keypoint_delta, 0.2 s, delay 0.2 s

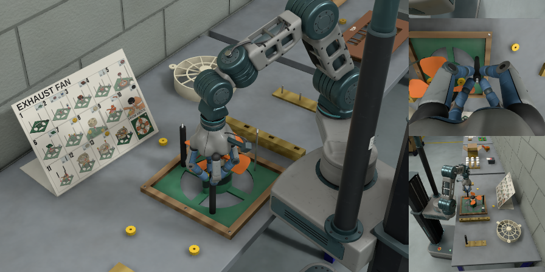R 17 1082 1198, 0 100 0, -99 0 -15, 21, tips 0 -20 156, 21 0 156, 0 20 156, -20 0 157. Base. Camera 2024, 0 63 78, 100 0 0

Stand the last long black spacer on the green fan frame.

R501474502505501500496501499t500499501i501500501m500501501r498500501 B500500500
